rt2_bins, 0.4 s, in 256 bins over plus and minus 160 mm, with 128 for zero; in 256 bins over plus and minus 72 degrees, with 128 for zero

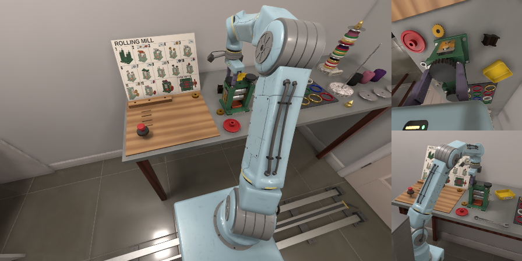R 589 -140 176, 0 1 -100, 100 2 0, 48. Base. Camera 13 166 557, 61 -16 -78, -25 -97 0

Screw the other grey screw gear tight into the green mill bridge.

0 122 114 129 128 128 44 118 128 128 128
